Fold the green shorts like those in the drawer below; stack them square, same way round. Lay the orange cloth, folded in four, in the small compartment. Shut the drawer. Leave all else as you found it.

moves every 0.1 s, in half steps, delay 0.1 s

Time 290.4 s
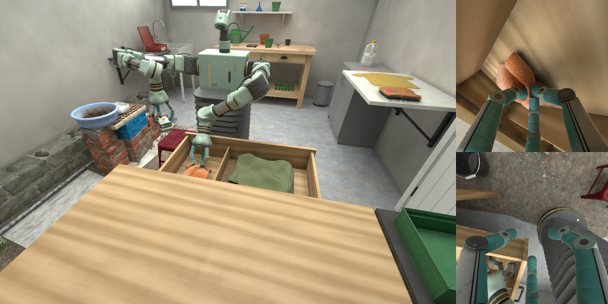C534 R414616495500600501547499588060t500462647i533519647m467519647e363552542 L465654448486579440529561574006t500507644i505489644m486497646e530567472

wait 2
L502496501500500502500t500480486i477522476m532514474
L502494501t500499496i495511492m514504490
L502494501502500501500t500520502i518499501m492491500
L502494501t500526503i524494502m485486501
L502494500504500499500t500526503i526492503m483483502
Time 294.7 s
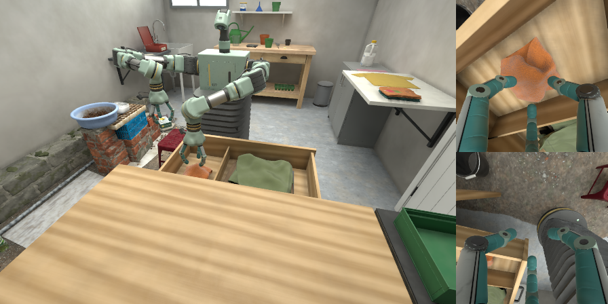C534 R414616495500600501547499588060t500462647i533519647m467519647e363552542 L463641438498599490524510597059t500538647i533481647m467481647e525563473

hold
L502506501
hold
hold
hold
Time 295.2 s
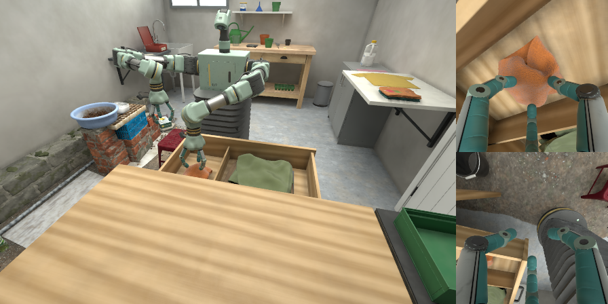C534 R414616495500600501547499588060t500462647i533519647m467519647e363552542 L463644437498599490524510597059t500538647i533481647m467481647e525564473

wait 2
L502498501
L503502503498498500500
L503508503496498501500
L503512503
L503512503495500503500
L503510503
L503510503495500503500
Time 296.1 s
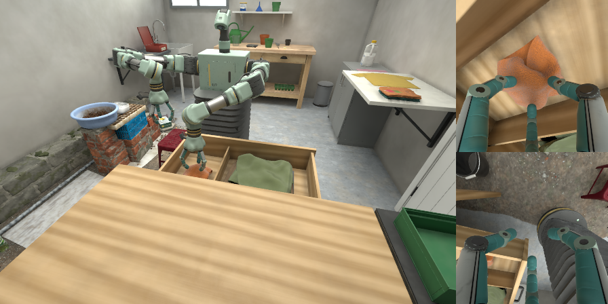C534 R414616495500600501547499588060t500462647i533519647m467519647e363552542 L463647438497599487523513596059t500538647i533481647m467481647e526565473

L503512503
L503512503496500501500
L503512503496500501500
L502512501494500501500
L503512503
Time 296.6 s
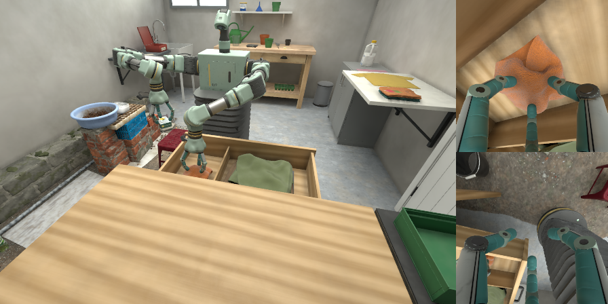C534 R414616495500600501547499588060t500462647i533519647m467519647e363552542 L463650438496599484523516596059t500538647i533481647m467481647e527567473

L503512503494500501500
L502510501
L502506501
L502502501
hold
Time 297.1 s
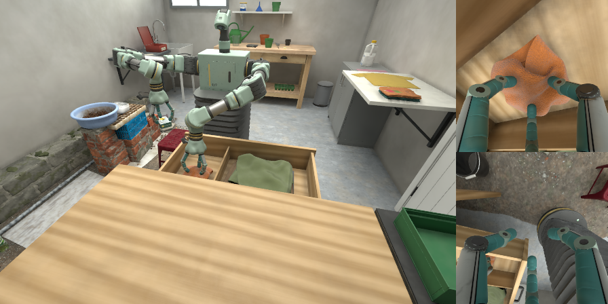C534 R414616495500600501547499588060t500462647i533519647m467519647e363552542 L463652438496598481522519596059t500538647i533481647m467481647e527568473

hold
L502482501502498500500t500502500i502498500m498499500
L502464501504496501500t500512500i509495500m491495500
L502448500506494501500t500512500i509495500
L502446501508490500500t500508500
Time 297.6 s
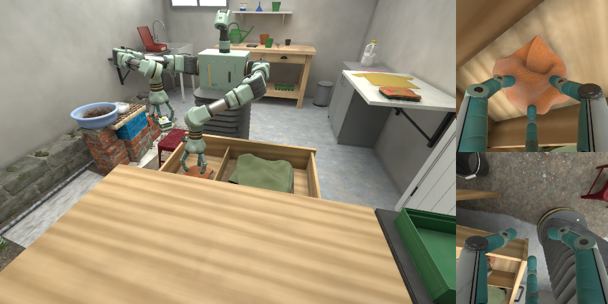C534 R414616495500600501547499588060t500462647i533519647m467519647e363552542 L463648438496599483521517596074t500547647i539478647m461477647e527566473

L502458501508482500500t500501500
L500472500507474503500
L500484500505468503500
L501488498503466503500
L501490498503464503500
